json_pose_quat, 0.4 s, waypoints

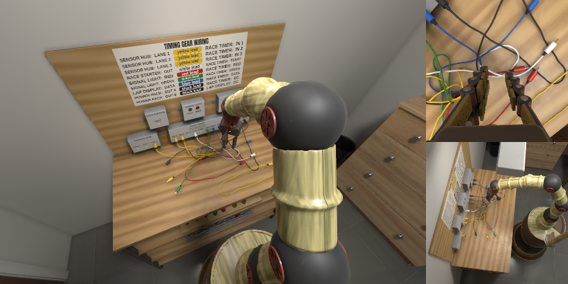R 559 -135 111, 14 -11 -98, -67 -75 -1, 29. Base. Head -22 48. Camera 49 161 777, 62 -25 -74, -37 -93 0
{"arm": {"position": [0.559, -0.135, 0.111], "rotation": [0.025, 0.930, -0.356, 0.083], "gripper": 0.029}, "base": [0.000, 0.000, 0.000], "head": [-0.378, 0.835]}

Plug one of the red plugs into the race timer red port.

{"arm": {"position": [0.494, -0.165, 0.093], "rotation": [0.051, 0.810, -0.579, 0.073]}, "head": [-0.376, 0.835]}
